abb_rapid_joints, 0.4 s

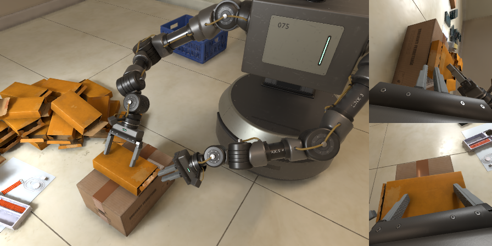R joints 15 60 -22 104 -44 -39 -91, 554 -476 205, 66 -4 -75, -5 -100 0, 110. L joints 49 -14 -80 56 -13 -19 -59, 544 -298 186, 39 -78 -49, -8 -57 82, 16. Torso joints 109. Camera 1032 26 968, -66 -33 -67, -44 90 0
T_ROB_R: MoveAbsJ [15.2,60.0,-22.2,104.1,-44.2,-39.4,-90.9], vmax, fine, tool0;
T_ROB_R: g_MoveTo 110.0;
T_ROB_L: MoveAbsJ [48.9,-13.8,-80.3,55.8,-13.1,-19.1,-59.0], vmax, fine, tool0;
T_ROB_L: g_MoveTo 15.7;
Set_torso [109.4];

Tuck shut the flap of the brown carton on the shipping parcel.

T_ROB_R: MoveAbsJ [15.3,59.8,-22.3,103.8,-44.3,-39.4,-91.1], vmax, fine, tool0;
T_ROB_L: MoveAbsJ [49.3,-16.0,-80.2,53.4,-13.2,-19.0,-58.9], vmax, fine, tool0;
